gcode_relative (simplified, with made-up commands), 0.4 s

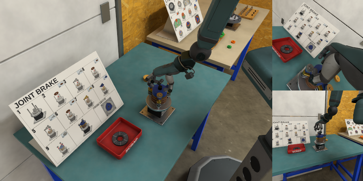R 176 489 181, -12 15 -98, 46 88 8, 24, tips 16 20 107, 17 74 108, 6 43 74. Base. Camera -464 643 790, 73 -7 -69, -10 -100 0

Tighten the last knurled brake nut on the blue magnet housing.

G91 G1 X17.4 Y6.1 Z0.4 A-2.1 B-11.2 C10.9 S24.3
